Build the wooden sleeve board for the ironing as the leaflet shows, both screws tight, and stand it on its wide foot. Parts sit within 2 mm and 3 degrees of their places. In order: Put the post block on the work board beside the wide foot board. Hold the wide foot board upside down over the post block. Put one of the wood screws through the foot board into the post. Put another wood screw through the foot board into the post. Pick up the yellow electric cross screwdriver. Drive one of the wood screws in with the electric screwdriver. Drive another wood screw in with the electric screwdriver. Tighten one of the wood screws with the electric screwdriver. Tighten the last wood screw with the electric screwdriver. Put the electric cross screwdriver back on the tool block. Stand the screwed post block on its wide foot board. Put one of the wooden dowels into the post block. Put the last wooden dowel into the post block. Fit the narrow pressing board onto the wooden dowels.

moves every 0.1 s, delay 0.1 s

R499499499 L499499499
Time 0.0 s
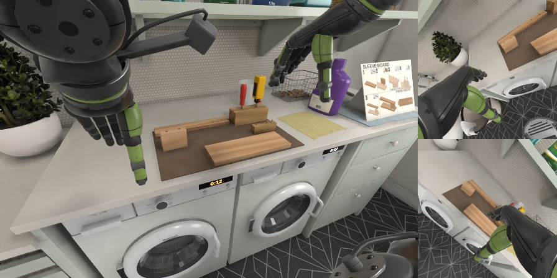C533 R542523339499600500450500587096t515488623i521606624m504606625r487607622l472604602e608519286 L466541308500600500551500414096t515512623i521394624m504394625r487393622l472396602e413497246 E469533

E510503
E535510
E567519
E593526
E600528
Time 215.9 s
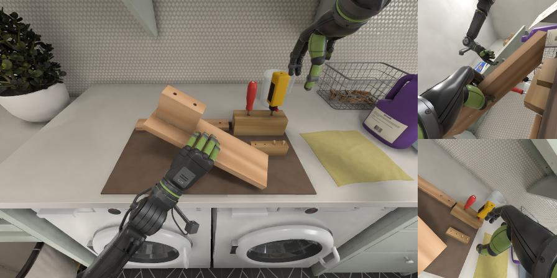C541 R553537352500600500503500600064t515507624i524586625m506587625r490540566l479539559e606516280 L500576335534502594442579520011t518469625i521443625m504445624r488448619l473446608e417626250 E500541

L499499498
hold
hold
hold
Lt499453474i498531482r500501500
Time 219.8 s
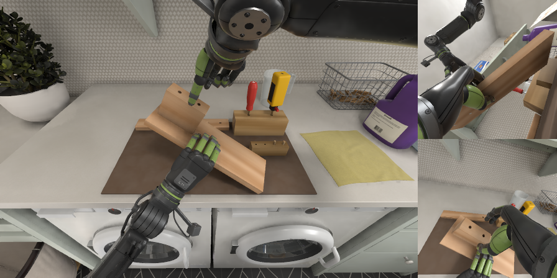C541 R494539338458589517531497595060t515509624i524584625m506585625r490541566l478539560e580504292 L500577335534502594443580519011t515470625i521443625m504444624r487446620l473446608e420627248 E500541

R500503498500498500500 L501500499500498500500
R501507498500496501500 L501502498500496501500
R501510498499494502500 L502504498500494501500
R501511498499493502500 L502505498500492501500
R501512498499493503500 L502505498500492501500
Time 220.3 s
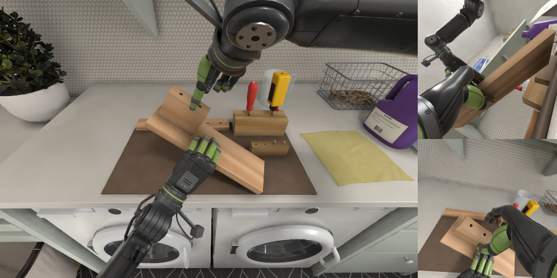C541 R494542338456589514526498597060t515509624i524584625m506585625r490541566l478539560e583507293 L500579335528503596441580515011t515470625i521443625m505444624r488446620l473446608e425629244 E500541

R501512498499493503500 L501504498500493500500
R501510498500494502500 L501504499499493500500
R500507498500495501500 L501503499499495501500
R499504498 L501501498500497501500
R499501499
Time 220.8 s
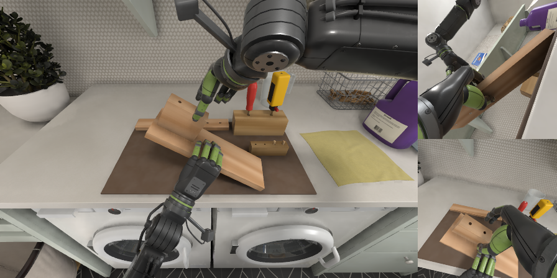C541 R494548338451587507514500599060t515509624i524584625m506585625r490541566l478539560e588514294 L500582335515504599440580506011t515469625i521443625m505444624r488446620l473446608e436631236 E500541

R499500499 L499498499
hold
hold
hold
hold
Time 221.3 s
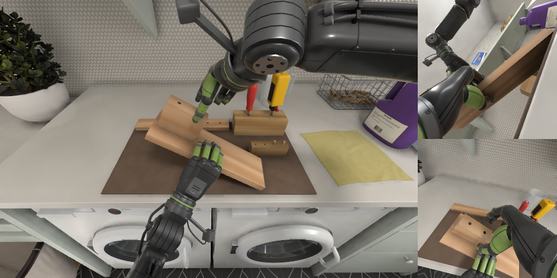C541 R494549338451587507514500599060t515509624i524584625m506585625r490541566l478539560e588514294 L500582335514504599440580505011t515469625i521443625m505444624r488446620l473446608e437631235 E500541

hold
R499499498
hold
hold
hold
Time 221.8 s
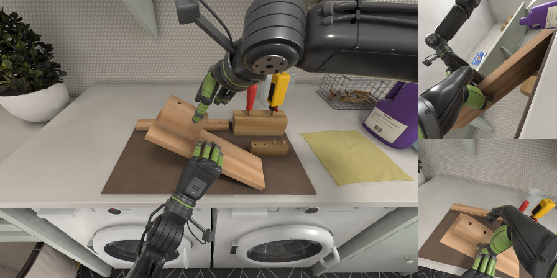C541 R493549338451587507514500599060t515509624i524584625m506585625r490541566l478539560e588514295 L500582335514504599440580505011t515469625i521443625m505444624r488446620l473446608e437631235 E500541

R499500499
R498503500499500500500
R495507501e496500502
R493511501499501500500
R492512500
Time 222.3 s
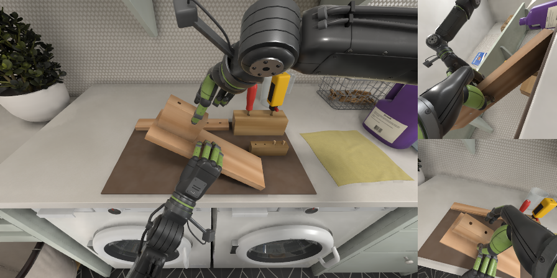C541 R492551338451587506514501599060t515509624i524584625m506585625r490541566l478539560e586514296 L500582335514504599440580505011t515469625i521443625m505444624r488446620l473446608e437631235 E500541

R492512499
R495508499
R497505499
hold
hold
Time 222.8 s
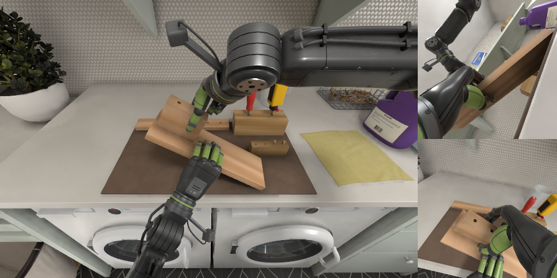C541 R489556339451587506515502599060t515509624i524584625m506585625r490541566l478539560e584515297 L500582335514504599440580505011t515469625i521443625m505444624r488446620l473446608e437631235 E500541

hold
Rt500506500i500494500m500495500
hold
Rm500495500
Rt500504500i500495500m500495500
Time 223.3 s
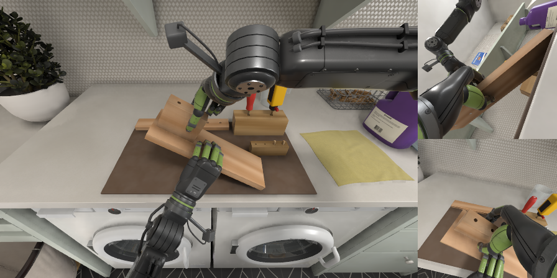C541 R489557339451587506515502599050t515514624i524579625m506580625r490541566l478539560e584515298 L500582335514504599440580505011t515469625i521443625m505444624r488446620l473446608e437631235 E500541

Rt500504500i500495500m500495500
Rm500495500
Rt500504500i500496500m500495500
Rt500504500i500496500m500495500
Rt500504500i500496500m500495500 Lt498452473i498530483r501506497
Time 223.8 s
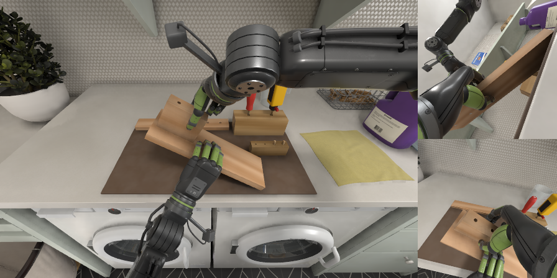C541 R489557339451587506515502599040t515518624i524573625m506574625r490541566l478539560e584515298 L500582335514504599440580505011t515469625i521443625m505444624r488446620l473446608e437631235 E500541

Rt500504500i500496500m500495500
Rt500504500i500496500m500500501
Rt500505499i499498500m500497499
Rt501520495i499492498m500491496r500500497l501500498
Rt503533489i498485495m499483493
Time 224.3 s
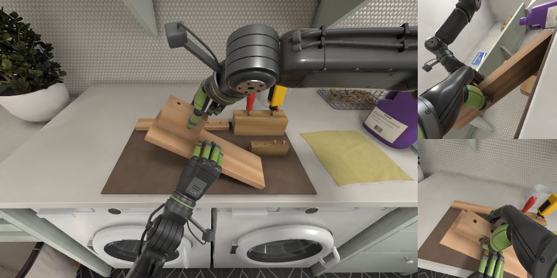C541 R489557339451587506515502599033t515522624i524569625m506570626r490541566l478539560e584515298 L500582335514504599440580505011t515469625i521443625m505444624r488446620l473446608e437631235 E500541

Rt504536486i498482494m499482492r500500497l501500497
Rt504537486i498481494m499481493r500500497l501500497
Rr500500497
Rr500500497l501500498
Rr500500497l500500498
L500499498t497474490i499516493m500504498r500503499
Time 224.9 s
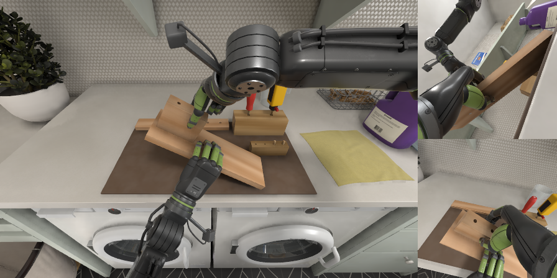C541 R489557339451587506515502599030t515524624i524568625m507569625r490540561l479539555e584515298 L500582335514504599440580505011t515469625i521443625m505444624r488446620l473446608e437631235 E500541

Rr500501497l500500498 L500499498500500500500t500501500i500501500m500501500r500501500
Lt500502500i500498500m500498500r500498500l500498500
Lt500503500i500495500m500495500r500495500l500495500
Rr499501498l500501499 Lt499507499i500489500m500488500r500488501l499488501
Lt499511498i500485500m500485501r500487501l499483501
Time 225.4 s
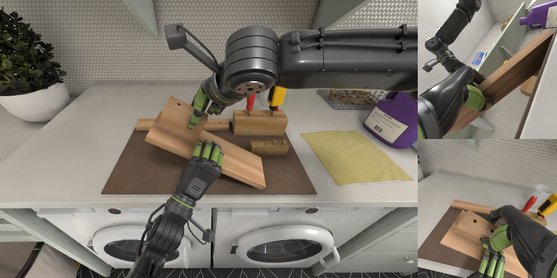C541 R489557339452587506515502599030t515524624i524568625m507569625r490541557l479539553e584516298 L500582335514504599440580505019t515474625i521440625m505441624r488443620l473443608e438631235 E500541

Lt500509499i500489501m499488501r500487501
Rr500502499l500501499 Lt500503499i500494500r500490501l500490500
Lt500498500i500499500
Ll500497500
L500499497
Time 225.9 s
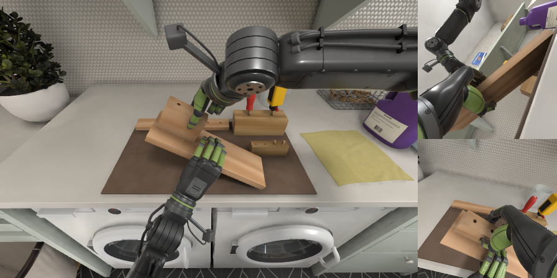C541 R489557339452587506515502599030t515524624i524568625m507569625r490543556l478541551e584516298 L500582335514504599440580505040t515481624i521427625m504427625r488427622l472425609e437631235 E500541

L499499494
L498499487
L497498479t500499500
L496498474
L496498471
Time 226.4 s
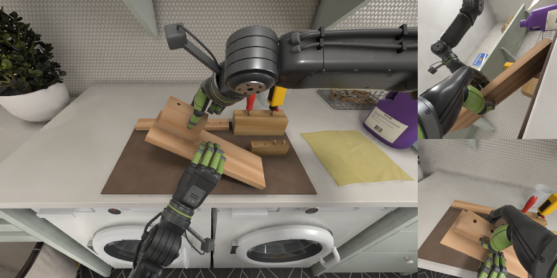C541 R489557339452587506515502599030t515524624i524568625m507569625r490543556l478541551e584516298 L499582327515504599440580505038t515480624i521427625m504427625r488426622l472424609e436631227 E500541

L496498471
L496498473
L497498478
L498499486
L499499492
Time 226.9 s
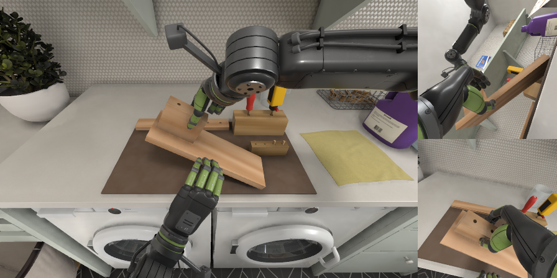C541 R489557339452587506515502599030t515524624i524568625m507569625r490543556l478541551e584516298 L497581315515504599440580505038t515480624i521427625m504427625r488426622l472424609e435628214 E500541

Rt505537485l500501500
hold
hold
R497501498500500498500
R493505499500500496500
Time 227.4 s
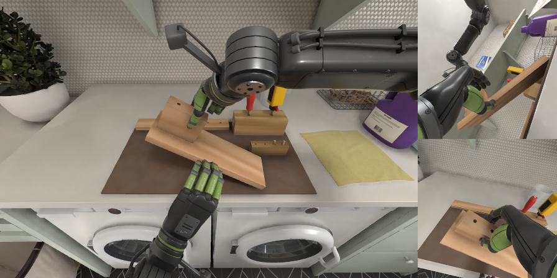C541 R489558339452588506515502599030t515524624i524568625m507569625r490543556l478542551e583515298 L497581314515504599440580505038t515480624i521427625m504427625r488426622l472424609e435628212 E500541

R487512501499500492500
R482518502499500489500
R480521501499500488500
R480521501499500487500e462496508
R482522501498500487500e461497506
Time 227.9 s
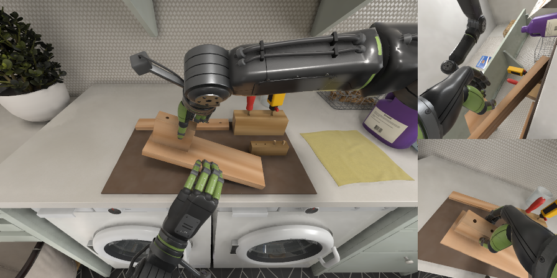C541 R481567340468595503515501599030t515524624i524568625m507569625r490543556l478542551e571515302 L497581314515504599440580505038t515480624i521427625m504427625r488426622l472424609e435628212 E500541

R484523500498500488500
R485524500499500488500
R487522501499500488500
R490517500499500491500
R493512499500500494500e482509503
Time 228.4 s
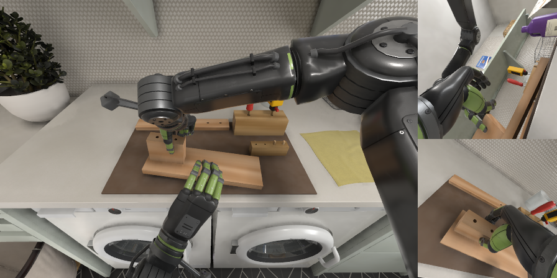C541 R473583341493600499515502599030t515524624i524568625m507569625r490543556l478542551e548518306 L497581314515504599440580505038t515480624i521427625m504427625r488426622l472424609e435627212 E500541

R496508499500500495500e488512504
R497505499500500497500e492512504
R499503499500500498500e496510504
R500501499e498507503
Re499505502
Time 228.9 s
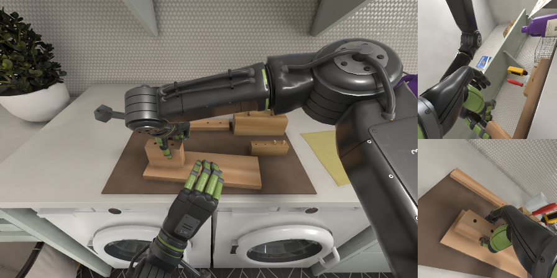C541 R472586341499600499515501599030t515524624i524568625m507569625r490543556l478542551e544522308 L497581314515504599440580506038t515480624i521427625m504427625r488426622l472424609e435628212 E500541

Rt504528491i498486496m499486495
Rt501510498i499495499m500495499
Rt500499500i500501500m500501500
R500501499t500497500i500503500m500503500
Rt500496500i500505500m500505500 L500499499
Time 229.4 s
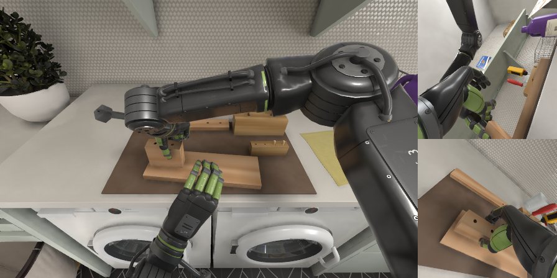C541 R472586342499600499515501599034t515521624i524570625m507571625r490543556l478542551e544523308 L497581314515504599440580505038t515480624i521427625m504427625r488426622l472424609e435628212 E500541

Rt500486500i500516500m500516500r500498504l501498502
Ri500513500m500512500r500499503l500499503
Rt500492500i500508500r500498506l500499504
Rt500499500r500499503l500499503
Rl501498504
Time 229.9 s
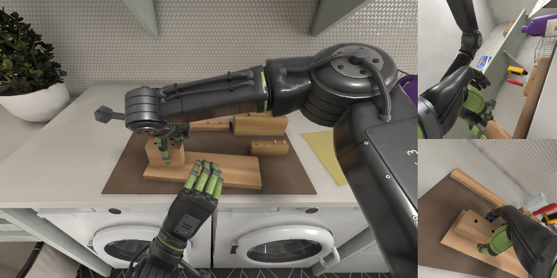C541 R472586342499600499515501599060t515509624i524584625m507584625r490541560l478541555e544524308 L497581314515504599440580505038t515480624i521427625m504427625r488426622l472424609e435628212 E500541

Rr500498503l501498503
Rr500498503l501499503
Rr500499503
hold
Rr500501501l500501501
Rr500501501
hold
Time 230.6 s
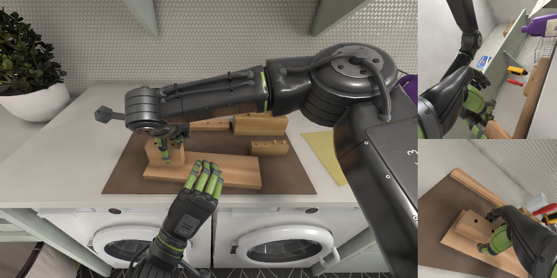C541 R472586342499600499515501599059t515510625i524583625m507584625r490540565l479539559e544524308 L497581314515504599440580505038t515480624i521427625m504427625r488426622l472424609e435628212 E500541

Rr500500501
R502499499
hold
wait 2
R500495499
R500490499e501502501
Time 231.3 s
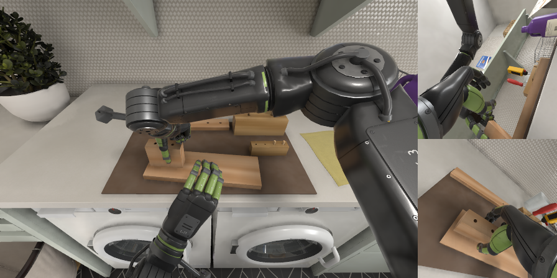C541 R472586342499600499515501599059t515510625i524583625m507584625r490540566l478539560e544524309 L497581314515504599440580505038t515480624i521427625m504427625r488426622l472424609e435628212 E500541

R501482498e503504502
R501476499e503505502
R501473499e501502501
R501475499e500499500
R501481499e499494498
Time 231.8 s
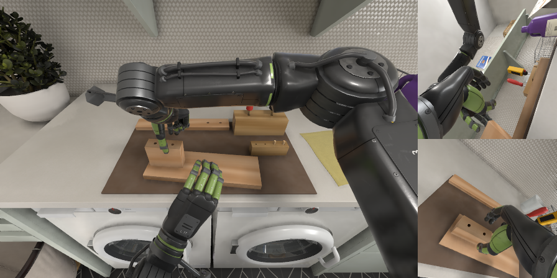C541 R472574342499600499515501599059t515510625i524583625m507584625r490540566l478539560e545525309 L497581314515504599440580505038t515480624i521427625m504427625r488426622l472424609e435628212 E500541

R500488498e499495498
R500494498
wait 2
R501499499i499501500m500499500
Rt500495501i498507501m499488496
Rt500487501i495515501m498471481
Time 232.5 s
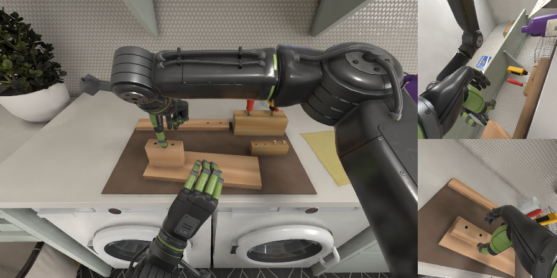C541 R472571342499600499515501599059t515510625i524584625m507583625r490540566l478539560e545523309 L497581314515504599440580505038t515480624i521427625m504427625r488426622l472424609e435628212 E500541

Rt500481499i493519499m499465462
Rt500483497i493514497m501473460
Rm501488472
Ri498503499
Rm500499494
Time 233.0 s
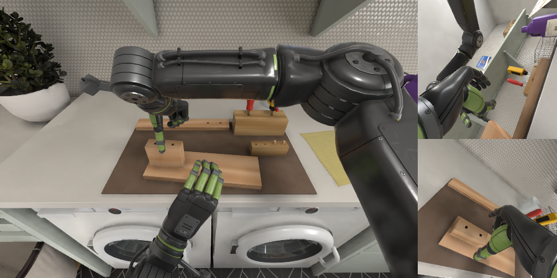C541 R472571342499600499515501599070t515489623i516604624m506544582r490540566l478539560e545523309 L497581314515504599440580505038t515480624i521427625m504427625r488426622l472424609e435628212 E500541

Rm500500495
hold
hold
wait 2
R502498499t500502501i500499500
R505496500t500516502i500489502
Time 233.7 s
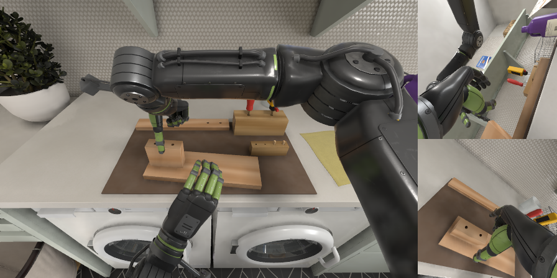C541 R472571342499600499515501599072t515487623i515606624m506544574r490540566l478539560e545523309 L497581314515504599440580505038t515480624i521427625m504427625r488426622l472424609e435628212 E500541

R511494501500498500500t500518499
R525494504500496500500t500514498i500485496
R539496507500494500500t501508493i500488492
R549500509500492500500t501510487i500487485
R553502509500491500500t501510486i501489486e556505494
